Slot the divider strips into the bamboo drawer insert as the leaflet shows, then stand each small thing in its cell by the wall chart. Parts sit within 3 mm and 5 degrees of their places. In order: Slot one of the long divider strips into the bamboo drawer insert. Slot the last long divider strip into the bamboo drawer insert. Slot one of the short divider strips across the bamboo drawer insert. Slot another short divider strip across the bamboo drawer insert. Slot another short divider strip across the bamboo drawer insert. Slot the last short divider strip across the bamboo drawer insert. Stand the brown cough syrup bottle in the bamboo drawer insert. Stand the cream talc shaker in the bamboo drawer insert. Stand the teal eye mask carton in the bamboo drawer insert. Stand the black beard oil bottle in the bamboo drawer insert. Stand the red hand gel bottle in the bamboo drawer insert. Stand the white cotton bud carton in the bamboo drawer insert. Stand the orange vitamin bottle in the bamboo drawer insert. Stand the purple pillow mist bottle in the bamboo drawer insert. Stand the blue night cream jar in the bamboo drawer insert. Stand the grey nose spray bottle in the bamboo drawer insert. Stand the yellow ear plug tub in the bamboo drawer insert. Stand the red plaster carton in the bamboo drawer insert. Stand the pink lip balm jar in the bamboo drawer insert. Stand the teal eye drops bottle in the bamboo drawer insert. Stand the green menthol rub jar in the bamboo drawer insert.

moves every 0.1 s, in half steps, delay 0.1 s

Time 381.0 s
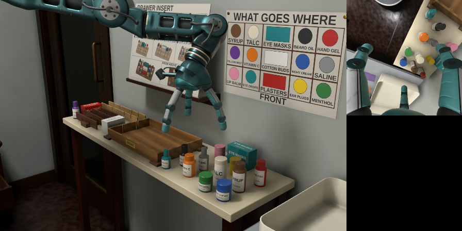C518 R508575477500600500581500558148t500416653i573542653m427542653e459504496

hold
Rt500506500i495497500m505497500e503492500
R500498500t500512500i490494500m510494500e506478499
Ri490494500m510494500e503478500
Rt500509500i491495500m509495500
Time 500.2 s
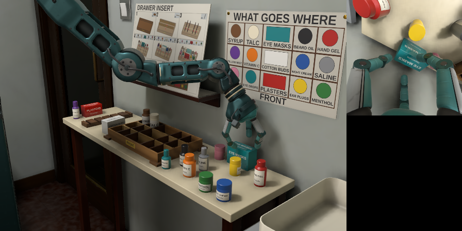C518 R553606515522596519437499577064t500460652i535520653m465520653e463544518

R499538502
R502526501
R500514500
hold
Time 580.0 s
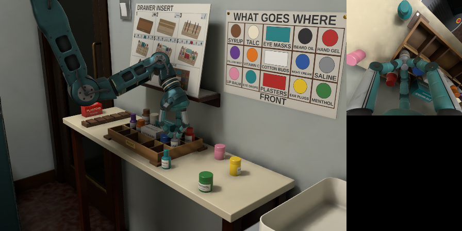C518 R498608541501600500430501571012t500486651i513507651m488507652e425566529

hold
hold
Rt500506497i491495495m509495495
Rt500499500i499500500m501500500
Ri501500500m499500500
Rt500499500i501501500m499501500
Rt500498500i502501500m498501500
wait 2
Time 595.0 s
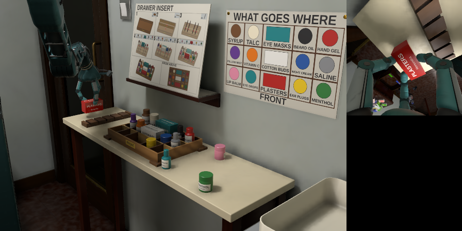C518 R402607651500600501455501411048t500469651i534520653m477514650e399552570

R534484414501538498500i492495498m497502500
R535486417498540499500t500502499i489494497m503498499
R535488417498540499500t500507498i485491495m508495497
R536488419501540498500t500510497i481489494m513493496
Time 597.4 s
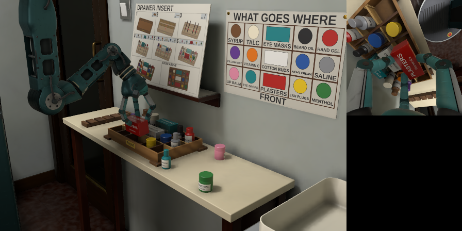C518 R465600557509599508406505535051t500468651i533519653m474515651e400569516

R500500500498500499500t500503499
hold
hold
R500502500i487492496
Re496486495
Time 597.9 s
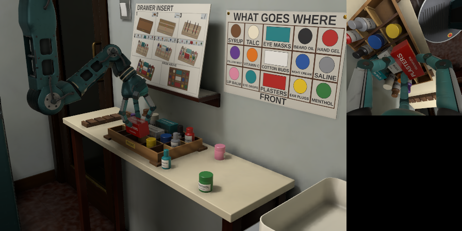C518 R465600556509599508407506535050t500469651i533519653m474515651e399569516

Re492476494
Re491466491
Re491464491
Re491460491
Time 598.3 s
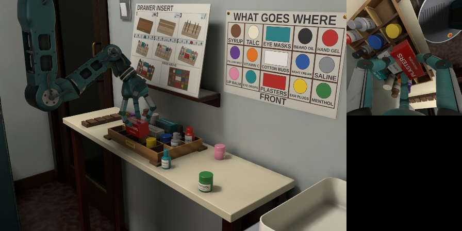C518 R465600556509599508407506535050t500469651i533519653m474515651e398565515

Re491460491
Re492460494
Re494464494
R500498500e496470495
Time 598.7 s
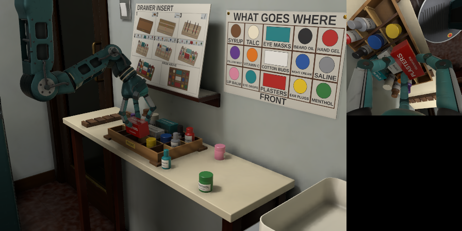C518 R465600556509599508406506535050t500469651i533519653m474515651e397557513

Re497478496
hold
hold
hold
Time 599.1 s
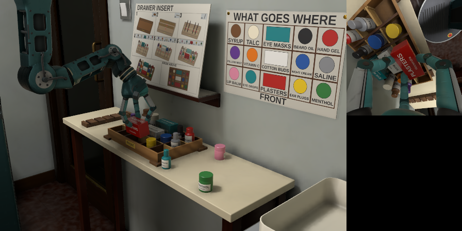C518 R465600556509599508406506535050t500469651i533519653m474515651e396552513

hold
R502518501
R505540503
R504550502
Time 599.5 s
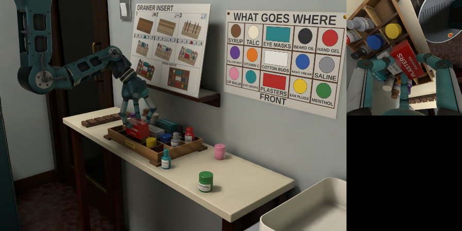C518 R465603556509599508406506535050t500469651i533519653m474515651e396552513

R502548501
R500538500
R500524500
R500510500
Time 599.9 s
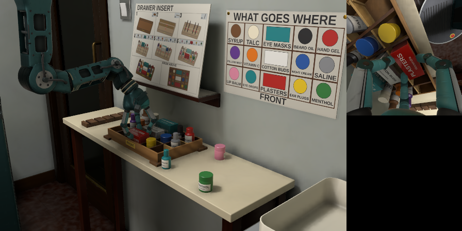C518 R466612557509599508406506535050t500469651i533519653m474515651e396552513

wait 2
Rt500501500i489494497m503499499
Rt500492501i498499499m494503501
Rt500483502i508505500m485509502
Rt500481501i512507500m482510501
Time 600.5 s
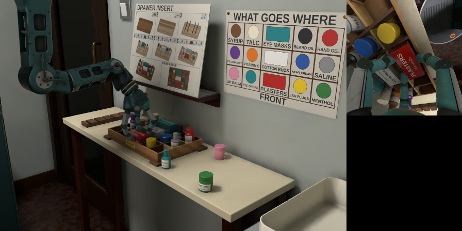C518 R466612557509599508406506535051t500468651i533519652m473515651e396552513

Rt500484501i513508501m483510501
Rt500493500i514508501m492505500
Rt500498500i513507501
Rt500501500i506503500
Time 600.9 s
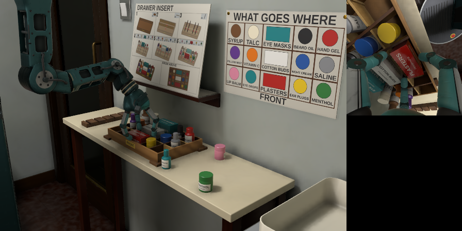C518 R466612557509599507406506535086t500447653i542525652m455526653e396552513

R500492500i499499500m501500500
R500476500i496498500
R500474500
R500486500
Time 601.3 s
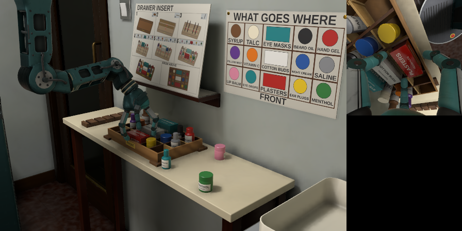C518 R466611557509599508407506535089t500448653i548527653m455526652e396552513

R500496500
hold
hold
hold
R506484492500498500500t500506500i495497500m505497500
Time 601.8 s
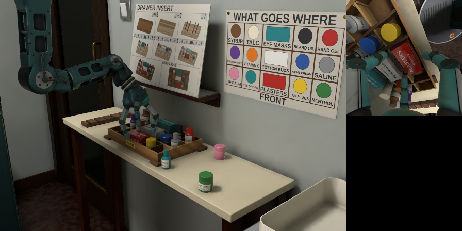C518 R466609557509599508406506535087t500448653i545526653m455526653e396552513

R515468481500496500500t500511500i490494500m510494500
R534466461502492496500t500512500i490494500m510494500
R555476448501488494500t500512500i489494500m510494500
R580484447499486493500t500512500i489494500m511494500
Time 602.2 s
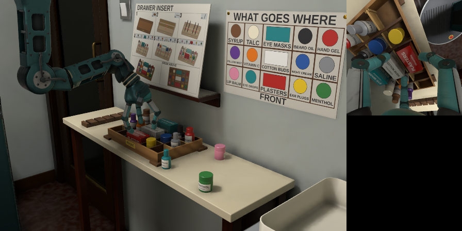C518 R469604553510599509405507532069t500458653i538522653m463522653e395552513

R598490457499484493500t500505499i494497499m506497499
R606496461499484493500t500514496i483490494m517490494
R606500461498488495500t500502500i497498500m503499500
R601504454497492496500t500507499i492495498m508495498
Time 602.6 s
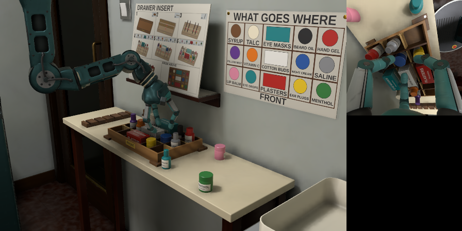C518 R488601543513599510403511521046t500469652i527516651m473515651e402553519

R595510444496496500500t500496502i505503503m495503503
R587514433493500505500
R581516432492502507500
R578514451493498510500
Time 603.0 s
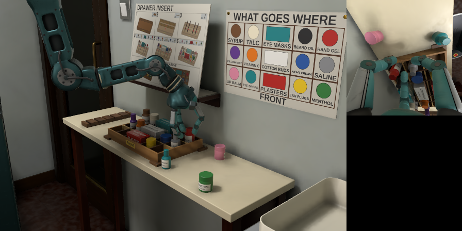C518 R508603532512599508402510518040t500471652i524514652m476514652e419551522

R576510477493494510500
R583502505493488510500
R584502526493484510500
R569506532494484508500
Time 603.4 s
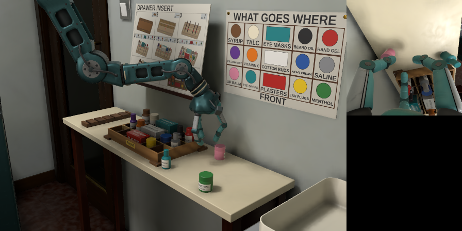C518 R525606526504600503401503513044t500470652i526515653m474515653e439545522

R543514525495488504500
R519510515
hold
hold
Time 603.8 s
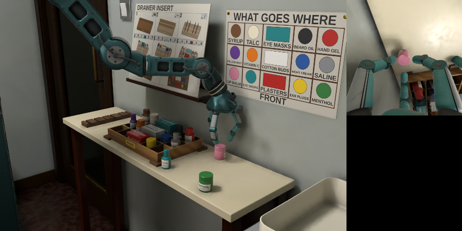C518 R535608531499600500400499504044t500470652i526515653m474515653e453536525

R498500499
hold
hold
R500520500
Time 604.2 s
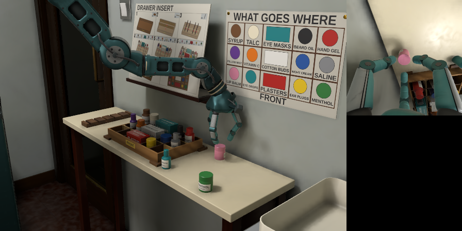C518 R535607531500600500400500505044t500470652i526515653m474515653e453536525

R498538499
R496540498
R498528499
R500514500
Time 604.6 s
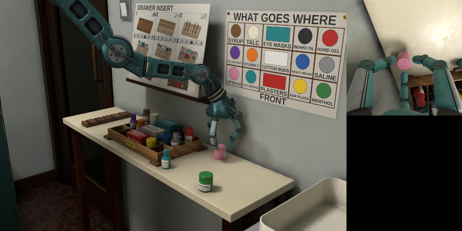C518 R535613531500600500400500505044t500470652i526515653m474515653e455535525

hold
hold
Rt500503500i497498500m503499500
Rt500505500i495497500m504497500
Rt500505500
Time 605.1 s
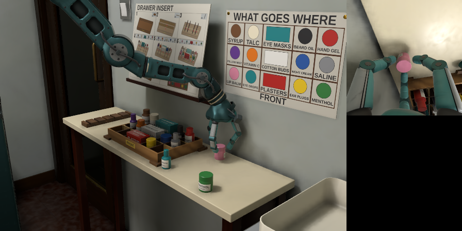C518 R535615531500600500400500505044t500470652i526515653m474515653e455535525

Rt500505500i495497500m505497500
Rt500503499i495497498m505497498
Rt500509497i488493495m512493495
R500498500t500510496i488493494m513493494
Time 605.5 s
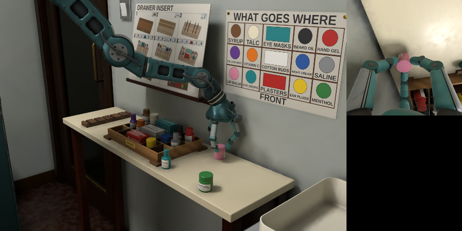C518 R535615531500600500400500505032t500475653i521512653m478513653e455535525

R496484500502502501500t500509497i490494496m510494496
R488470496504504502500t500507497i492495496
R464466488506510506500m509495496
R436468480511516510500
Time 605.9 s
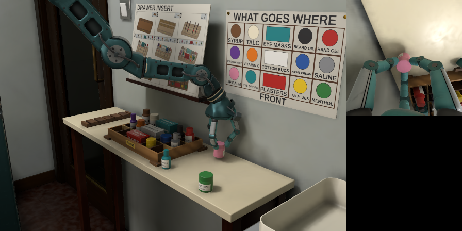C518 R534613531500600501400500505030t500477652i519511652m479512652e453537525

R410472477515520515500i493496497
R398476478516520517500t500508497i491495496m510494496
R391480488515516519500t500509496i489494495m511493495
R392478499514510516500t500510496m512492494
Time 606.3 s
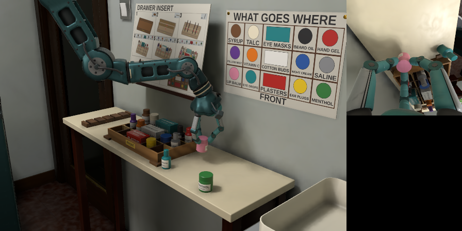C518 R517606527492599511402490518030t500476652i519511652m479512652e439545521

R395474519511502513500
R401472538507492508500i489493494
R408472558503484504500
R414476572498480499500m512492494
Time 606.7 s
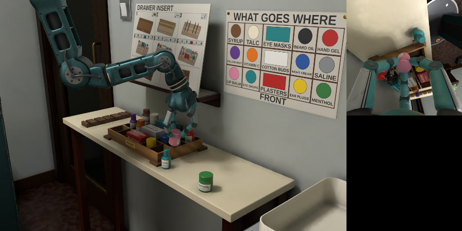C518 R495601530484597518404481519029t500477652i519511652m480512652e422551520

R420482580494484494500t500510496i488493495m513492494
R419488581490490493500m513492494
R417496580488500493500i488493494m513491493
R416504578486512493500
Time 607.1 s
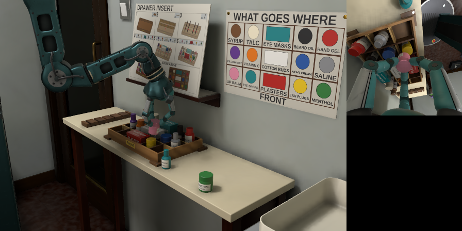C518 R480597543486598514402484510029t500477652i519511652m480512652e407553521

R416508578486522493500
R418506579489528492500m512492494
R422502583490532493500
R427500586492536494500
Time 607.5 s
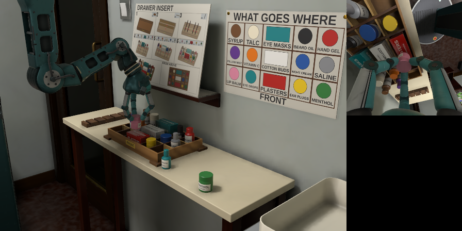C518 R462597559493600504402492521029t500477652i519511652m480512652e401553517

R436502584496534495500
R444506577497530496500
R462516555498522499500m513491494
R478524534499512502500
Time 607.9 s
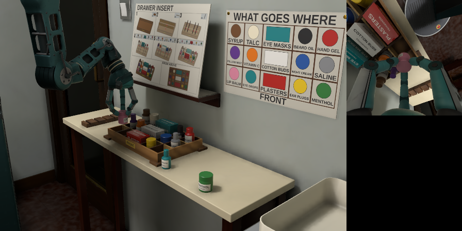C518 R447598577500600500411500546029t500477652i519511652m480512652e406552525

R491518513501506503500t500511496m513491494
R498506504t500507497i493495497m508494496
Ri493495497m508494496
Ri493495497m508494496
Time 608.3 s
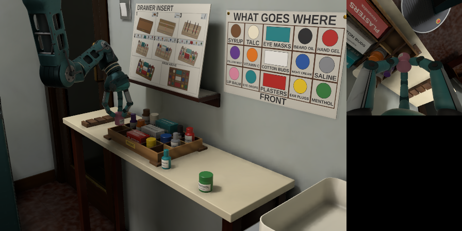C518 R444601581500600500414500551029t500477652i519511652m480512652e406552529

Rm508494496
Ri492495496m509493496
Ri492494496m509493496
Rt500508497i492494496m509493496
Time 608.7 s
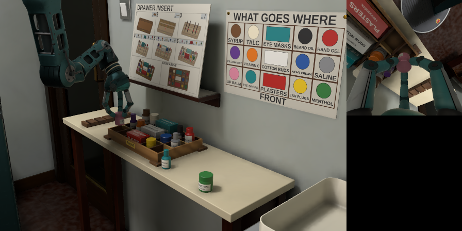C518 R444601581500600500414500551030t500476652i519511652m480512652e407552529

R500504500i492494496m509493496
R498522499i492494496m509493496
R496540498499498502500i492494496m509493496
R496550498i492494496m509493496
